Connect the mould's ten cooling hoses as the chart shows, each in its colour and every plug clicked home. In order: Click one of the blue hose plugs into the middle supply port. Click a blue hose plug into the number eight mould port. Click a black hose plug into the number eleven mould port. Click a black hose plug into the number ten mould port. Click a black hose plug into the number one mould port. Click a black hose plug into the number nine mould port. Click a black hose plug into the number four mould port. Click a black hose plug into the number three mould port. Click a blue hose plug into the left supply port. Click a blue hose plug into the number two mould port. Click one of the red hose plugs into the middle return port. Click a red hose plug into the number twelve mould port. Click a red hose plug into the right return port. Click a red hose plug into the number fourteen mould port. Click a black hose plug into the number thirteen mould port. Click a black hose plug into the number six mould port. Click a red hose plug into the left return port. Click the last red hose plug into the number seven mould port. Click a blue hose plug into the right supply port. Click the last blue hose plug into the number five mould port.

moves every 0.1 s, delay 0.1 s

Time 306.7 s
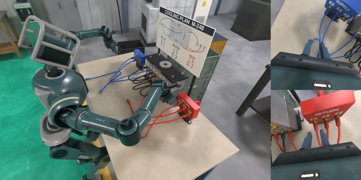C542 R553671407551582526545500411028e490631327 L455658538527592528572500431028e371628540

R468485497499487500503
R466491504499480500500
R462495510500474501500
R457497515500471501500
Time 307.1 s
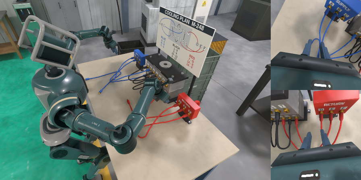C542 R538667408542582538567499426031e485631320 L455658538527592528572500431028e371628540

R452499519500469501500
R449500522500468501500
R447500523501468501500e500499501
R447501523501469501500
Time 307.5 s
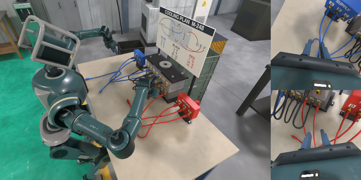C542 R517666417521582553593500464031e484632318 L455658538527592528572500431028e371628540

R449506522500470501500
R453514521500471501500
R460525518500473501500
R466538515500475501500
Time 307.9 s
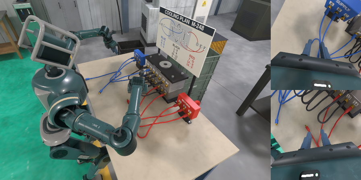C542 R497672426497583556600500506031e488634322 L455658538527592528572500431028e371628540

R474545512501479500500e509515513
R480546509501482500500e508516512
R487537506500487500500e506512508
R492527503500492501500
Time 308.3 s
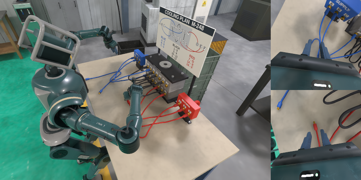C542 R488690430482582554595500532031e491640327 L455658538527592528572500431028e371628540

R496514502500496500500
hold
R500501500
hold
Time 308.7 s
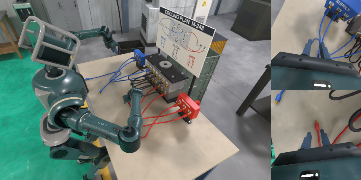C542 R487694431480582553593500536031e492642328 L455658538527592528572500431028e371628540

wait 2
R500503503
R499508507
R498515511501501501500
R497519514
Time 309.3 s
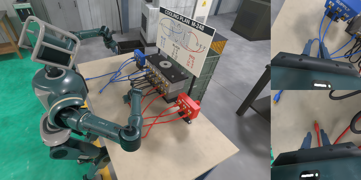C542 R487696433480582553594500535031e492642329 L455658538527592528572500431028e371628540

R496520514500501500500
R496518513
R497514510
R498509506
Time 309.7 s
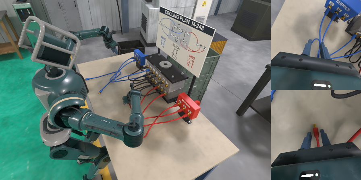C542 R485705439480582554594501534031e495646336 L455658538527592528572500431028e371628540

R499505502
R499501501
hold
R499501500500500500469
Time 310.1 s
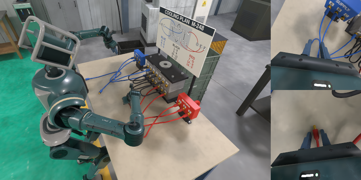C542 R485706439480582554594500534031e496646337 L455658538527592528572500431028e371628540

hold
hold
hold
hold
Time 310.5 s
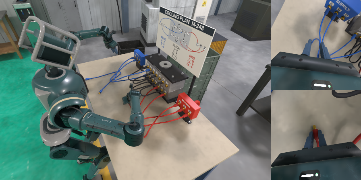C542 R485706439481582554594500534017e496646337 L455658538527592528572500431028e371628540

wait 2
R501497498
R502491494
R504482489
R506476485
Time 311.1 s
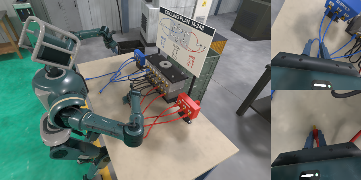C542 R486702437480582554594500534016e494645334 L455658538527592528572500431028e371628540

R508471481 L500500500
R509467479
R508466478e489488479
R508466478e489488481
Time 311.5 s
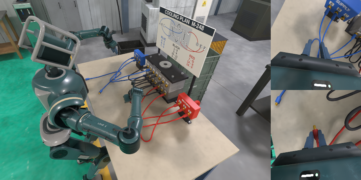C542 R489689428481582554594500534016e490641325 L455658538527592528572500431028e371628540

R509466479500501500500e488489480
R510466481500502500500
R510467486500506500500
R512469492500512500500
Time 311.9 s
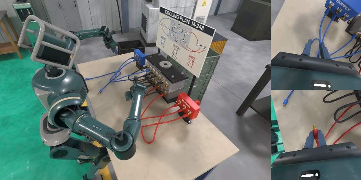C542 R493674420483582555595500530016e485637318 L455658538527592528572500431028e371628540

R515473500500517500500
R518476506500521500500
R520483510499523500500
R522489511499525500500
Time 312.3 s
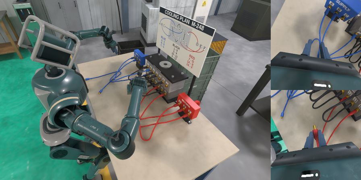C542 R499665421497582558600500505016e485634318 L455658538527592528572500431028e371628540

R521494512500525500500
R519497510500524499500e504488511
R514499507500525499500e503488510
R509500505500525500500e503489511
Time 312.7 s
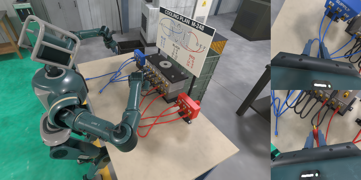C542 R508663425517582555595500470016e487629322 L455658538527592528572500431028e371628540

R507501504500525500500e503488512
R507501504500524499500
R513504507499524500500
R521508512500524500500
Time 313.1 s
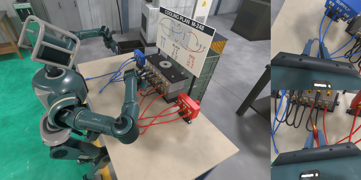C542 R511663427536581545578500438016e488624327 L455658538527592528572500431028e371628540

R530512517500524500500
R536514519500522500500
R538516520500518500500
R536515519500513499500e508502533
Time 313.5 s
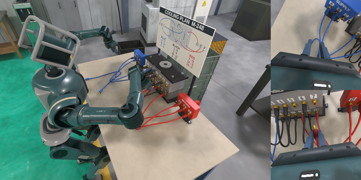C542 R525668435548582531554500416016e493622342 L455658538527592528572500431028e371628540

R530514516500508499500e505502526
R524511512500504500500
R516508507
R509504505501501500500
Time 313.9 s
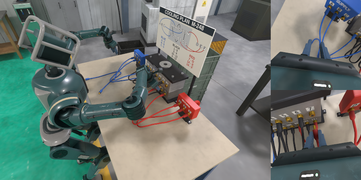C542 R537674441551582525544500410016e496624353 L455658538527592528572500431028e371628540

hold
R501501501500500500500
R500500500
hold
hold
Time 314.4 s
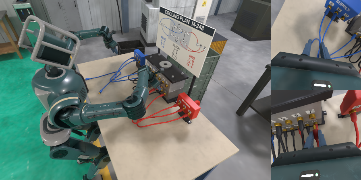C542 R539675442552582525544500410016e496625355 L455658538527592528572500431028e371628540

R503500501
R506500503
R509500505
R510499506
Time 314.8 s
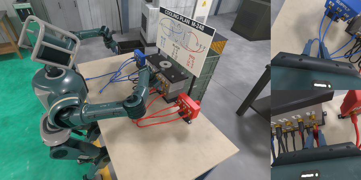C542 R541675443552582525544500410016e497625356 L455658538527592528572500431028e371628540

R510499506
R509500505
R509500504
R509500504
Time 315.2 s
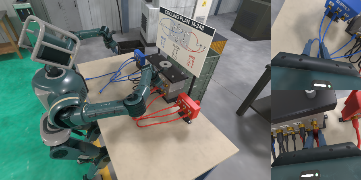C542 R545675445552582525544500410016e497626359 L455658538527592528572500431028e371628540

R509500505
R510500505
R509500505
R509500505
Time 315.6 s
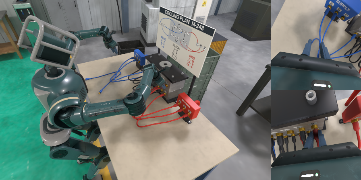C542 R547675446551582525544500410016e497626361 L455658538527592528572500431028e371628540

R507500504
hold
hold
R502500501
R498500499
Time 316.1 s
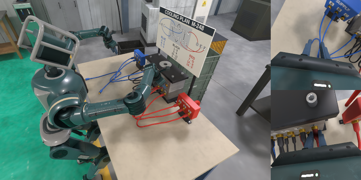C542 R548675446551583524543500410016e497627362 L455658538527592528572500431028e371628540

R497500499
hold
hold
R499499500500500500500
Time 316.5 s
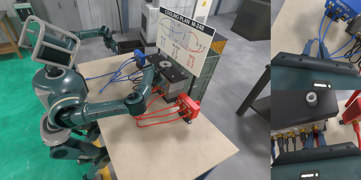C542 R548675446552581525544500410016e497627361 L455658538527592528572500431028e371628540

hold
hold
hold
R500500500
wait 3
R500500500500500500515 L499501498500504500500
R499499500500500500512 L498503495500509500500
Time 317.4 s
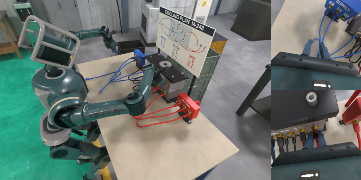C542 R548675446552581525544500410016e497627361 L455658538527592528572500430028e371628540

R497497498 L496505492501516499500
R494493496500500501500 L493507489501522499503
R489487494 L491510484501528499500
R485482492 L490512480501532498500
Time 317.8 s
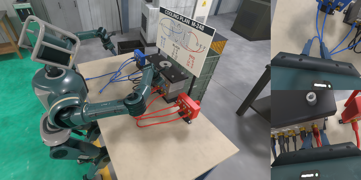C542 R545672445552582525544500410028e497625359 L452661533537591519546500411031e364633541

R480479487 L489511478500533498500
R478477479499502501500 L488509476500534498500
R481481470498505503500 L487507473500534498500
R485486462498507504500 L487505471500533498500
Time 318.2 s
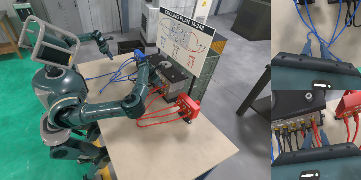C542 R537664438551582524542500409028e495621353 L448665524545589502504500400031e356637540

R491492454498508505500 L487503471499533498500
R495495447498508506500 L487501470499534498500
R497497443498508506500e487502459 L487501469498534499500
R497497443498509505500 L488501468498533499500
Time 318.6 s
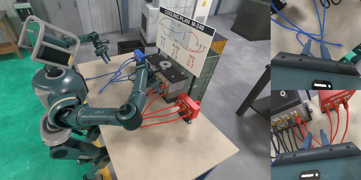C542 R533660418548586517532501405028e492620339 L443666512544588479456501410031e350640539

R497497443498509505500 L488501468498533499500
R497497444498509506500 L488501468498534499500e507493501
R498498449498508506500 L489503469498534499500e511494503
R498498458499508505500 L490505471497533499500e517495503
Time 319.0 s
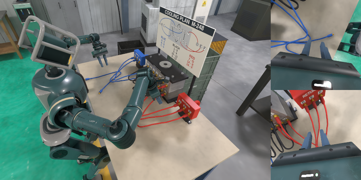C542 R532659394543590509519501402028e485623322 L438666498530586459419500441031e352640539

R499499470499506504500 L490514472497534500500
R499499481499504503500 L491521474497533500500
R500499490 L491533475497533500500
L493541478497532500500
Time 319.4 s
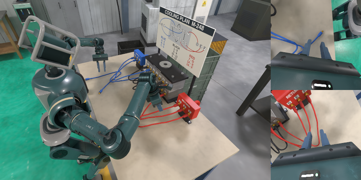C542 R531658382539592505511501401028e480626314 L434673486507584446401500487031e360638541

L494543482497529500500
L496540485497525500500
L497530490498517500500e522505500
L499519494499510500500
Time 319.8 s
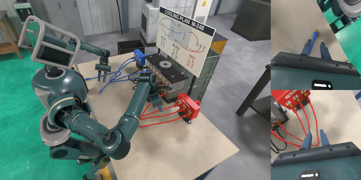C542 R531658382539592505511500401028e480626314 L432691478484582444404500527031e373642542

L500508498500505500500
hold
hold
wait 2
L499504496
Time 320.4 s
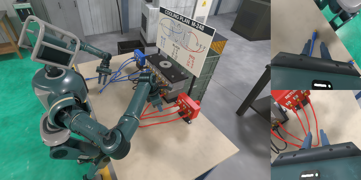C542 R531658382539592505511500401028e480626314 L431694477481581445406500533031e377643542

L499508492
L498514487501499500500
L498518483
L497519483500499499500
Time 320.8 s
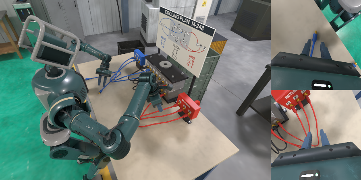C542 R531658382539592505511500401028e480626314 L431698474481582446406500533031e378644542

L496518486
L497514490
L498509493
L499504497
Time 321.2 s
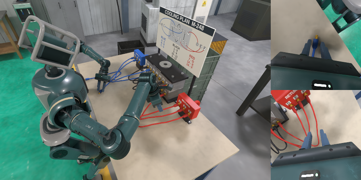C542 R531658382539592505511500401028e480626314 L430706468482582446405500532031e382647541

hold
hold
L500500500500500500469
hold
hold
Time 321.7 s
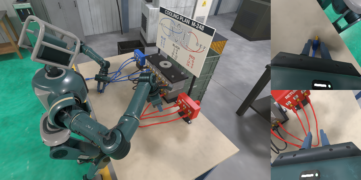C542 R531658382539592505511500401028e480626314 L429706467482582446405500532031e382647541

hold
hold
hold
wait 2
L501497498
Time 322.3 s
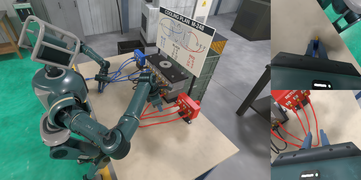C542 R531658382539592505511500401028e480626314 L429706467482582446405500532016e382647541

L503493495
L506489488
L509486481e521492496
L512486474e528491494
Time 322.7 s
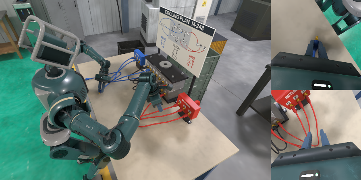C542 R531658382539592505511500401028e480626314 L431703464482582446405500532016e384646541

L515487469e536491490
L516489466500499500500
L517488466
L515484469
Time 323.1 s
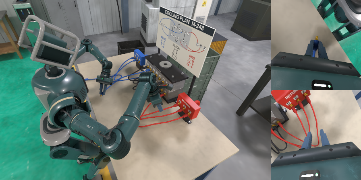C542 R531658382539592505511500401028e480626314 L439697448482582446405500531016e403642535

L513475475499498500500
L509462483499496500500
L506451490499494500500e501475496
L504444496500494500500e495469497
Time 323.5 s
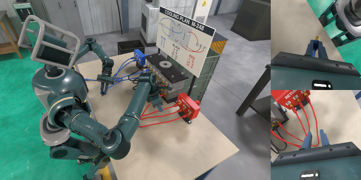C542 R531658382539592505511500401028e480626314 L443684441484582445404500528016e409638532

L502441499499494500500e492471497
L502438499499493500500e491472497
L502439499499493501500e493474495
L503438499499493501500e494474493
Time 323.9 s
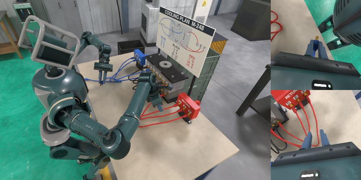C542 R531658382539592505511500401028e480626314 L444658440490581442402501518016e406625531

L504437498498493500500e494474492
L504437498496492500500e494476492
L504438498495492500500e494478492
L504437497493491500500e494479492
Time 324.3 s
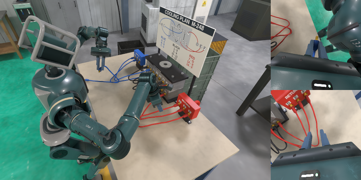C542 R531658382539592505511500401028e480626314 L445627439497577437400501505016e402612527

L505438496492490500500e495480491
L506439497492490500500e495480489
L507443497492489500500
L508453495494486500500
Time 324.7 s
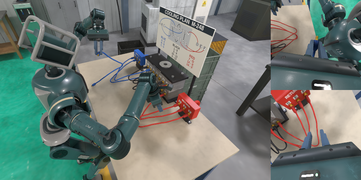C542 R531658382539592505511500401028e480626314 L447604438505570429400500493016e401605523

L510464494495482499500
L513478494497479498500
L515489494498477499500
L516495493499476499500
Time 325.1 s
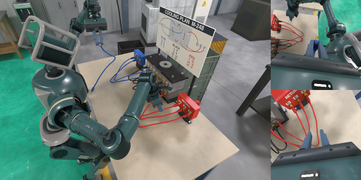C542 R531658382539592505511500401028e480626314 L452590436525566429406500466016e397598520

L516498493500475499500e481480489
L516500493501475499500
L517501492501475500500
L517500492500475500500
